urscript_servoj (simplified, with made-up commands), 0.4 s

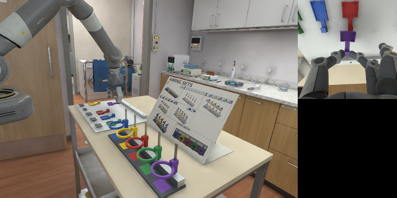R joints 8 37 14 100 -27 44 -66, 652 26 87, 12 -1 -99, 35 93 3, 10, tips 0 -18 174, 30 100 174, 0 14 176, -30 95 176. Torso joints 785. Base. Camera -36 -833 431, 72 63 -29, 67 -74 5
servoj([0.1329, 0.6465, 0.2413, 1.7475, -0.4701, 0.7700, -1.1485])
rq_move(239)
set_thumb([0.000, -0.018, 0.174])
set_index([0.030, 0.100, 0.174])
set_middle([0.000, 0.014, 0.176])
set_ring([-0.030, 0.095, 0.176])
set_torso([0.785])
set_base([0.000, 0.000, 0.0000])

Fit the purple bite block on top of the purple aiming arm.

servoj([0.3412, 0.5286, 0.2811, 1.8575, -0.4259, 0.7796, -1.3623])
rq_move(255)
set_thumb([0.000, 0.000, 0.166])
set_index([0.030, 0.097, 0.176])
set_middle([0.000, -0.013, 0.162])
set_base([0.000, 0.000, 0.0001])
